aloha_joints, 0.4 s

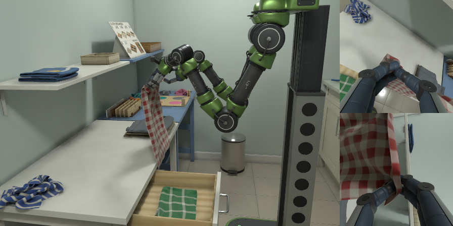R joints -4 10 134 16 -102 -14, 605 -98 1191, 88 46 -12, 11 6 99, 0, tips 0 -2 145, 12 3 147, -12 4 147. L joints -4 19 133 31 -87 125, 607 131 1193, 67 0 -75, 34 -89 31, 0, tips 0 3 145, 12 -3 146, -12 -4 147. Torso joints 658. Base. Camera 210 1484 1451, 21 -94 -28, -98 -21 -3
[-0.074, 0.323, 2.320, 0.544, -1.527, 2.184, 0.00, 0.000, 0.003, 0.145, 0.012, -0.003, 0.146, -0.012, -0.004, 0.147, -0.072, 0.169, 2.338, 0.281, -1.788, -0.248, 0.00, 0.000, -0.002, 0.145, 0.012, 0.003, 0.147, -0.012, 0.004, 0.147, 0.658, 0.000, 0.000, 0.000]

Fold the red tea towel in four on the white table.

[-0.068, 0.359, 2.164, 0.555, -1.400, 2.098, 0.00, 0.000, -0.022, 0.128, 0.012, 0.017, 0.135, -0.012, 0.016, 0.136, -0.111, 0.257, 2.188, 0.181, -1.751, -0.189, 0.00, 0.000, 0.023, 0.129, 0.012, -0.016, 0.136, -0.012, -0.018, 0.135, 0.658, 0.000, 0.000, 0.000]
